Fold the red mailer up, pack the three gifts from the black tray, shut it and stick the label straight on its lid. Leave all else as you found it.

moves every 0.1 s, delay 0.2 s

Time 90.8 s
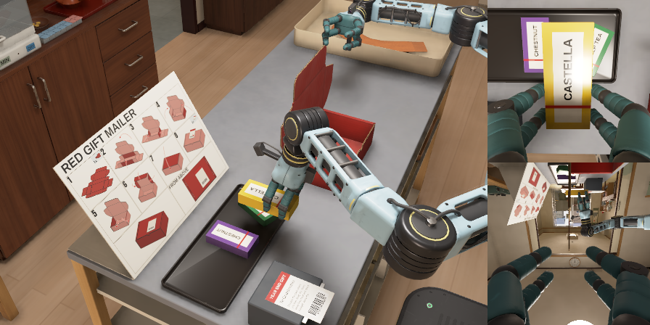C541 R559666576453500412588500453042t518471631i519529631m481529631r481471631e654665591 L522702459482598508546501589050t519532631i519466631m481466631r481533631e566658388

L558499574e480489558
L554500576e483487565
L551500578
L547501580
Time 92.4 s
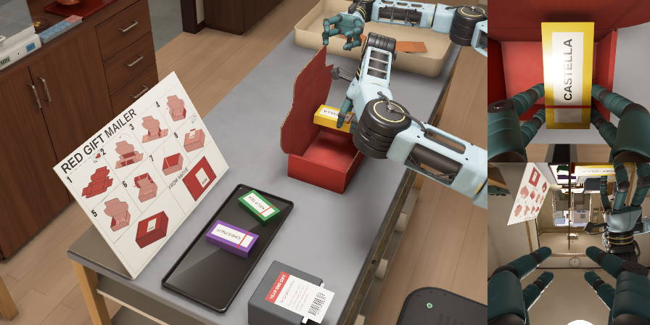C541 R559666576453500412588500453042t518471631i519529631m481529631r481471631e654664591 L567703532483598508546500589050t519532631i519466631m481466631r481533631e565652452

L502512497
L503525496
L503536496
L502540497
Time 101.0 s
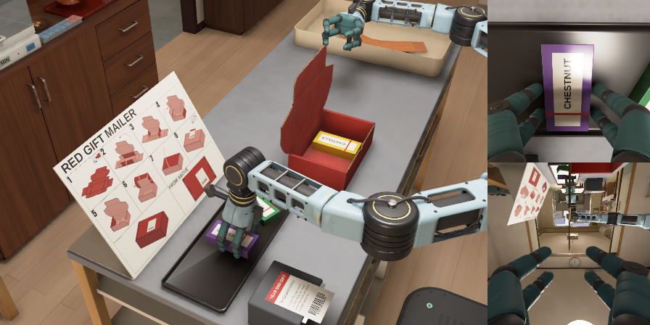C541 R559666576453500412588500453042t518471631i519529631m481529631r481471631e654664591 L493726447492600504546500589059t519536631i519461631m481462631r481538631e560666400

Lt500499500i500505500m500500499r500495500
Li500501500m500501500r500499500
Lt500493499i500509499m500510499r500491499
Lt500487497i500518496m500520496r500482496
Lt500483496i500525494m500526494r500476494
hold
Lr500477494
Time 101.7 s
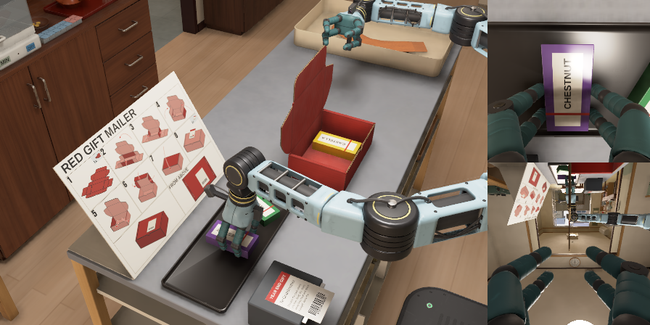C541 R559666576453500412588500453042t518471631i519529631m481529631r481471631e654664591 L493726447492600504546500589051t519532631i519465631m481465631r481532631e560666400

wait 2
L502495499
L502490499
L501481499
L503472502
L515459514
L529451528e501479501
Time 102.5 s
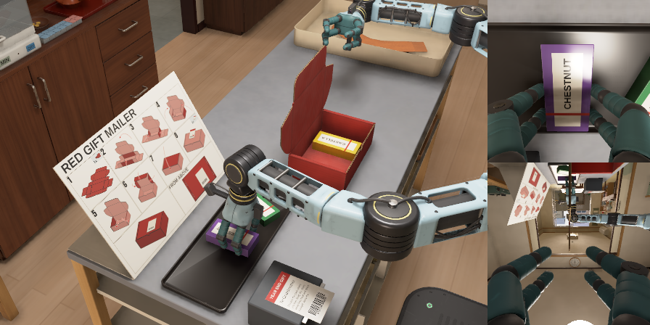C541 R559666576453500412588500453042t518471631i519529631m481529631r481471631e654664591 L493724447492600504546500589050t519532631i519465631m481466631r481532631e560665400

L542451541
L551458548
L559471551
L564483551
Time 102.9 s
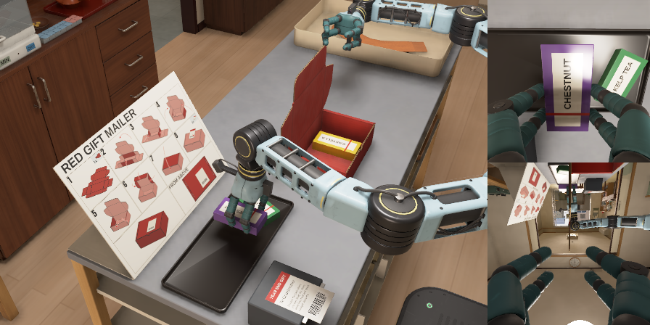C541 R559666576453500412588500453042t518471631i519529631m481529631r481471631e654664591 L500710454492600504546500589050t519532631i519465631m481466631r481532631e561660399

L570492547
L574496543
L572498546
L567499553
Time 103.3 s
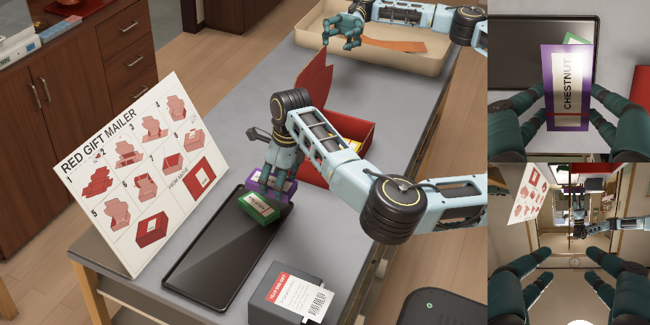C541 R559666576453500412588500453042t518471631i519529631m481529631r481471631e654664591 L518703470491600504546501589050t519532631i519465631m481466631r481532631e560656401

L558500563e492492549
L552501570
L545502576
L540503574
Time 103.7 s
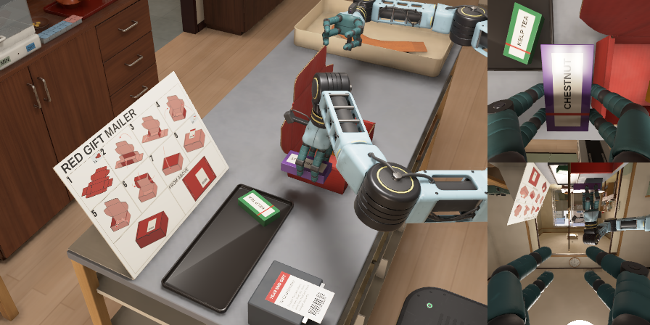C541 R559666576453500412588500453042t518471631i519529631m481529631r481471631e654664591 L539703487492600503546501589050t519532631i519465631m481466631r481532631e558655410

L528502555
L517501531
hold
L503500502
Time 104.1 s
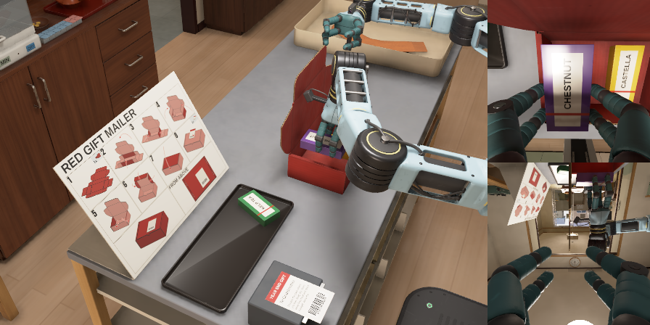C541 R559666576453500412588500453042t518471631i519529631m481529631r481471631e654664591 L551703510492600503546501589050t519532631i519465631m481466631r481532631e558653431

L502500500501501500500
hold
hold
L500512499
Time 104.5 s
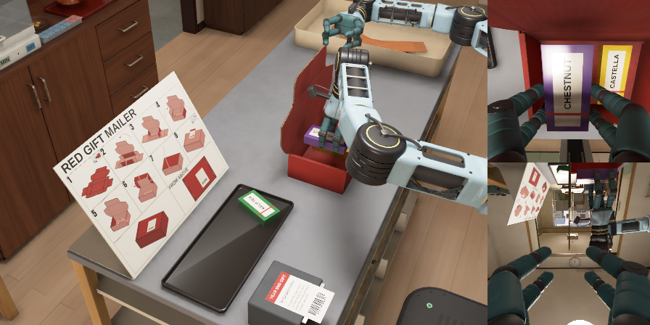C541 R559666576453500412588500453042t518471631i519529631m481529631r481471631e654664591 L553704513492600504546500589050t519532631i519465631m481466631r481532631e559653434

L500525498
L500535498
L500539498
L501540498
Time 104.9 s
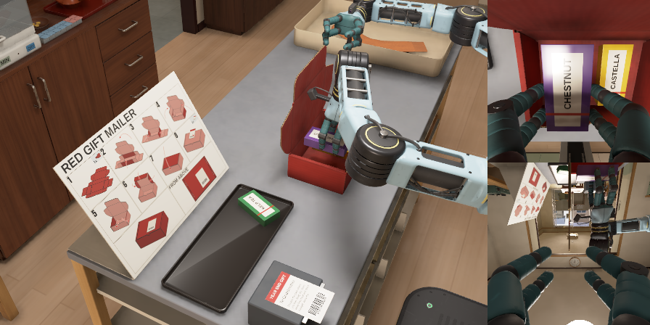C541 R559666576453500412588500453042t518471631i519529631m481529631r481471631e654664591 L553708513492600504547500588050t519532631i519465631m481466631r481532631e558656434

L501540498
L501532498
L501522498
L501512499
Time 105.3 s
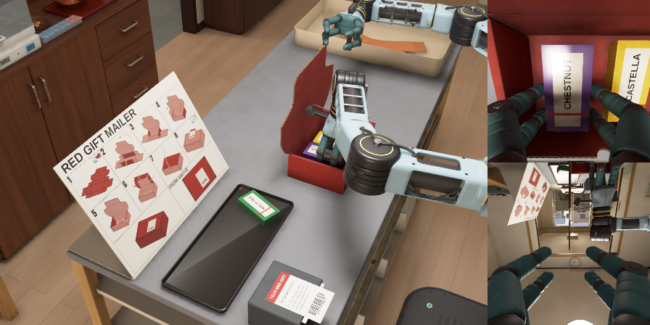C541 R559666576453500412588500453042t518471631i519529631m481529631r481471631e654664591 L553720513493600504547500588050t519532631i519465631m481466631r481532631e558660434

L501505499
hold
hold
hold
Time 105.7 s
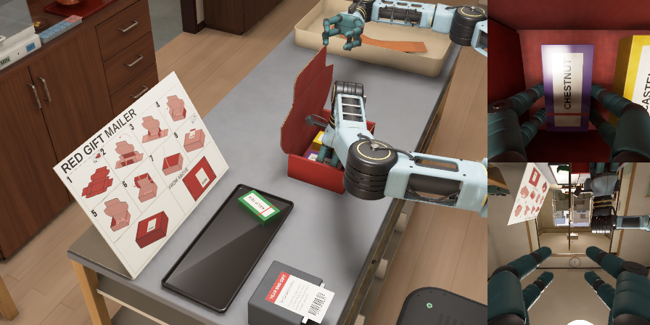C541 R559666576453500412588500453042t518471631i519529631m481529631r481471631e654664591 L553726513493600504547500588050t519532631i519465631m481466631r481532631e557663434

hold
hold
L500499498
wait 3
Lt500489498i500518497m500519497r500482496
Lt500496499i500506499m500506499r500494499
Lt500501500i500499500m500499500r500501500
Lt500503500i500497500m500497500r500503500
Lt500505500i500495500m500495500r500505500
Lt500508500i500494500m500494500r500507500
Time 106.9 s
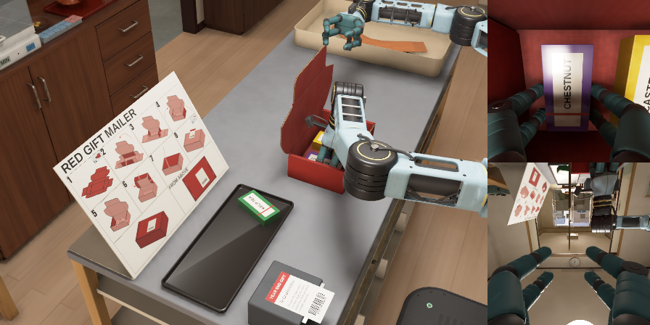C541 R559666576453500412588500453042t518471631i519529631m481529631r481471631e654664591 L553726513492600504547500588054t519534631i519463631m481463631r481534631e557663434

Lt500506500i500497500m500497500
Lt500503500i500499500m500499500r500503500
Li500501500
hold
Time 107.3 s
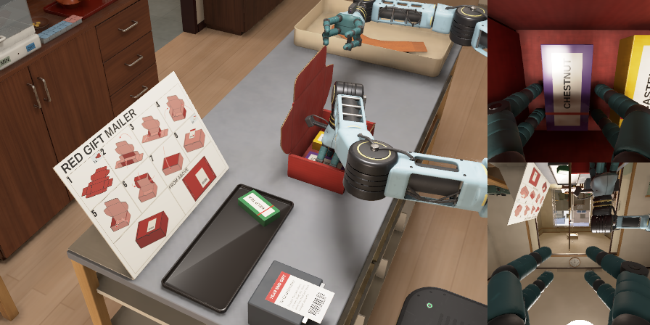C541 R559666576453500412588500453042t518471631i519529631m481529631r481471631e654664591 L553726513492600504547500588065t519540631i519459631m481460631r481540631e557663434

L501497498
L501486498
L500474498
L501464498
L501460498
L502458498e502480500
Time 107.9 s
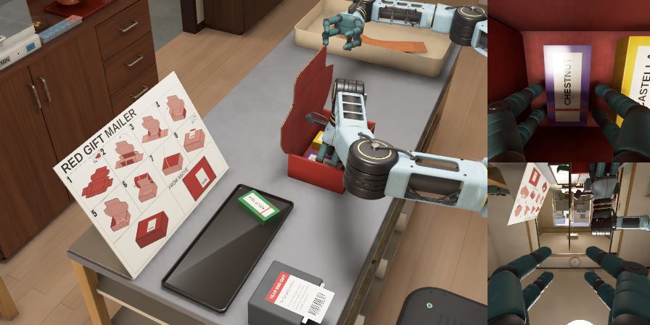C541 R559666576453500412588500453042t518471631i519529631m481529631r481471631e654664591 L553723513492600504547500588065t519540631i519459631m481460631r481540631e557662434

L500459494e502480497
L491468474500504500500
L480479451500508500500
L470488433500512499500
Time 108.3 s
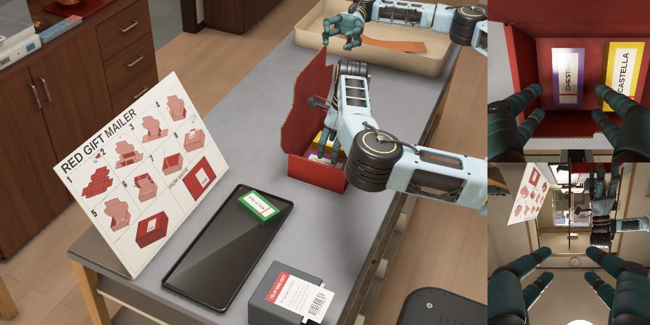C541 R559666576453500412588500453042t518471631i519529631m481529631r481471631e654664591 L553710512492600504547500588065t519540631i519460631m481460631r481540631e558656433

L462493426499513499500
L456497427499514500500
L450499434499514500500
L440502447499514500500
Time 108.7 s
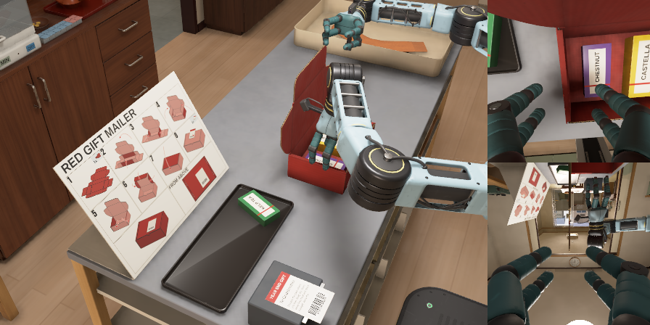C541 R559666576453500412588500453042t518471631i519529631m481529631r481471631e654664591 L544704492493600506557499582065t519540631i519460631m481460631r481540631e558655411

L431506460499514500500
L425514471499514500500
L426520479500513501500
L446517486500509501500
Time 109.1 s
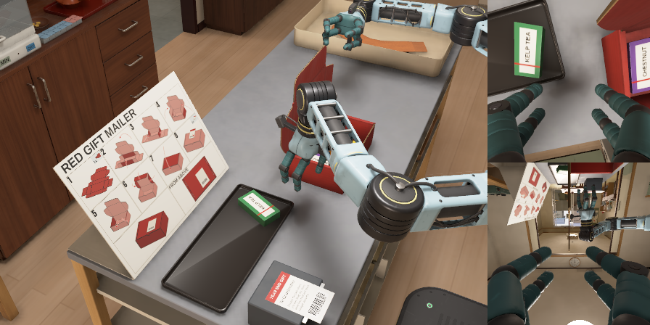C541 R559666576453500412588500453042t518471631i519529631m481529631r481471631e654664591 L528704477494600506568499573065t519540631i519460631m481460631r481540631e560658403

L470511492500505502500
hold
hold
hold
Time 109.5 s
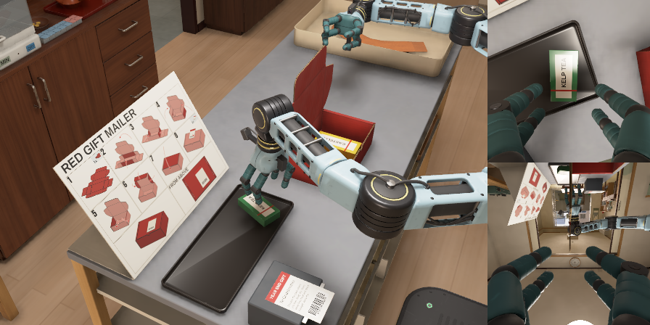C541 R559666576453500412588500453042t518471631i519529631m481529631r481471631e654664591 L509709472496600507576498565065t519540631i519460631m481460631r481540631e558660407

L500500499
L500503499
L499516499
L499530499e498508504
